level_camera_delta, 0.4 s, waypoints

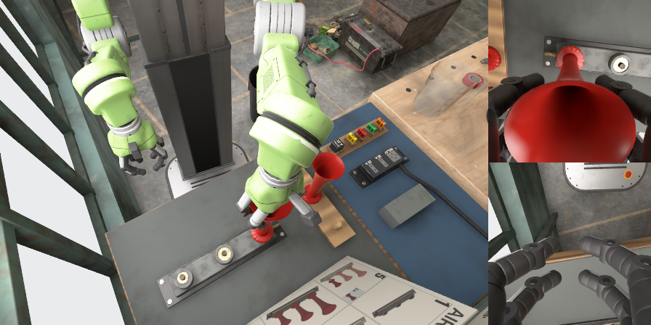R -222 594 341, 0 100 0, 93 0 36, 17, tips 18 -17 146, 18 17 146, -18 16 146, -18 -16 146. L 61 509 195, 0 100 0, -81 0 -58, 46, tips 18 31 146, 18 -31 147, -18 -31 147, -18 31 147. Base. Camera 715, 2 86 50, 100 -3 0

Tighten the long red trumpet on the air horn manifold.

R500500500500500500499t500500501i500500500m500500500r500500499 L500499500500399500501t500500499i500500500m500500500r500500500 B500500500
